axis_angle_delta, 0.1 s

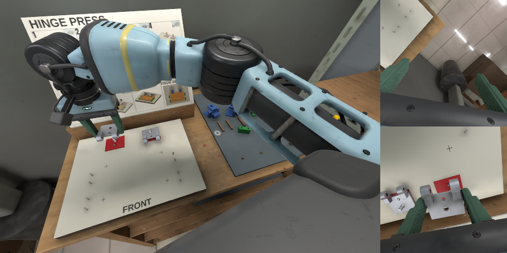R 545 71 99, -1 0 -100, 20 98 0, 59. L 399 308 241, -1 0 -100, -42 91 0, 110. Base. Head -25 48. Camera 199 -33 419, 61 -28 -74, -42 -91 0

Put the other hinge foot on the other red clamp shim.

right position: 0.3 0.9 -2.0; rotation: -0.02 -0.13 0.99 4.6; gripper: 4.9
left position: 0.0 -0.1 0.0
base: 0.0 0.0 0.0
